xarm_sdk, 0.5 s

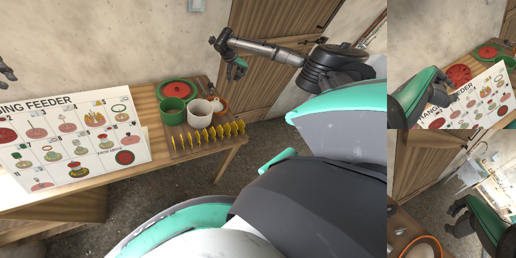R 498 -540 142, -7 -4 -100, -4 -100 4, 24, tips 15 27 125, 23 66 125, 6 66 125, -10 40 66, -21 39 60. L 534 183 340, -10 -27 -96, -93 37 0, 5, tips 15 -32 124, 15 -61 125, 6 -44 75, -10 -40 66, -22 -39 60. Base. Head -31 50. Camera 89 -37 518, 50 -33 -80, -52 -85 3
right.set_servo_cartesian([497.8, -540.1, 142.4, 177.6, 4.1, -2.5])
right.set_gripper_position(212)
right.move_thumb(14.8, 27.1, 124.6)
right.move_index(23.3, 65.9, 125.4)
right.move_middle(6.2, 66.3, 125.2)
right.move_ring(-9.7, 40.1, 66.1)
right.move_little(-21.4, 39.0, 59.5)
left.set_servo_cartesian([533.9, 183.2, 340.0, -179.8, -16.6, -112.1])
left.set_gripper_position(45)
left.move_thumb(14.9, -32.2, 124.3)
left.move_index(15.5, -60.9, 125.2)
left.move_middle(6.4, -43.6, 74.6)
left.move_ring(-10.3, -40.3, 66.1)
left.move_little(-21.7, -39.0, 59.8)
base.move(0.0, 0.0, 0.0)
head.move(-31.4, 50.3)

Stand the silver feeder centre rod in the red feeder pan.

right.set_servo_cartesian([497.0, -542.1, 141.4, 177.7, 4.1, -2.5])
right.move_thumb(14.7, 27.2, 123.9)
right.move_index(23.3, 66.0, 125.4)
right.move_middle(6.2, 66.4, 125.2)
right.move_ring(-9.8, 40.1, 66.2)
right.move_little(-21.3, 39.0, 59.6)
left.set_servo_cartesian([533.3, 181.1, 340.6, -179.8, -16.5, -112.0])
left.set_gripper_position(47)
left.move_thumb(14.7, -32.2, 124.4)
left.move_index(15.2, -61.5, 125.3)
left.move_middle(6.6, -43.5, 74.7)
left.move_ring(-9.8, -40.3, 65.9)
left.move_little(-21.5, -39.0, 59.9)
base.move(25.1, 40.0, -3.2)
